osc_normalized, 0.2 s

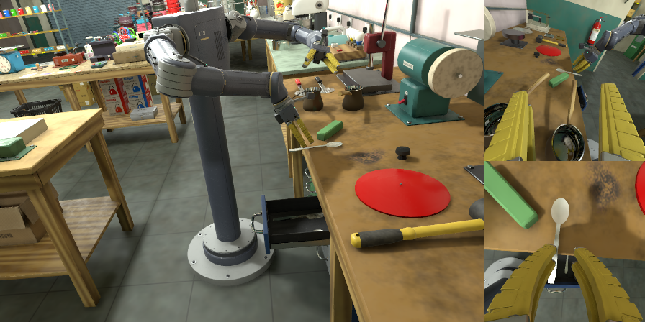R 606 -164 368, 43 17 -88, 54 -84 10, 30. L 501 232 531, 44 -85 -30, -79 -52 32, 110. Camera 1074 -1153 885, -54 70 -46, 82 56 -12

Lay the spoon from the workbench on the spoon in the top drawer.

[-0.120, -0.015, 0.000, -0.051, 0.237, -0.001, 0.47, 0.000, 0.000, 0.000, 0.000, 0.000, 0.000, -1.00]
